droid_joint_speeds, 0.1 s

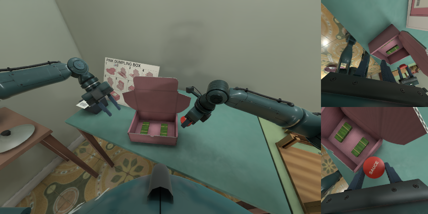R joints 69 48 -72 118 72 -80 20, 443 -130 122, 23 24 -94, 73 -69 0, 56. L joints 97 53 -100 87 127 -81 58, 465 212 172, -22 -49 -84, 51 -80 32, 36. Torso joints 376. Base. Head 0 42. Camera 113 0 510, 74 0 -67, 0 -100 0

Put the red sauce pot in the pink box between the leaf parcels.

[0.29, -0.71, -0.31, -0.38, 0.00, 0.05, -0.03, 0.49, -0.08, 0.00, 0.05, -0.54, 0.37, -0.19, 0.14, 0.67, -0.007, 0.000, 0.000, 0.00, 0.00, 0.00]
